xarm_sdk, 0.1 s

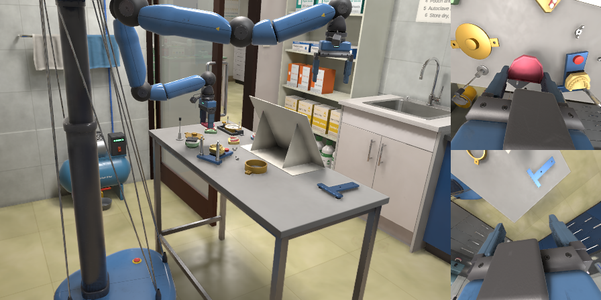R 707 -448 452, 0 0 -100, 94 -35 0, 94. L 460 210 119, 0 1 -100, 23 -97 -1, 69. Base. Camera -28 -1563 648, 30 89 -34, 95 -30 4
right.set_servo_cartesian([706.9, -447.7, 451.7, 179.9, 0.0, 69.5])
right.set_gripper_position(850)
left.set_servo_cartesian([460.0, 210.4, 119.1, -179.4, 0.0, 13.3])
left.set_gripper_position(628)
base.move(0.0, 0.0, 0.0)

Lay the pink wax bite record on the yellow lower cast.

right.set_servo_cartesian([707.1, -447.4, 451.7, 179.9, 0.0, 69.5])
left.set_servo_cartesian([458.8, 145.9, 111.7, -179.9, 0.2, 20.8])
left.set_gripper_position(597)
base.move(0.1, 0.1, 0.0)
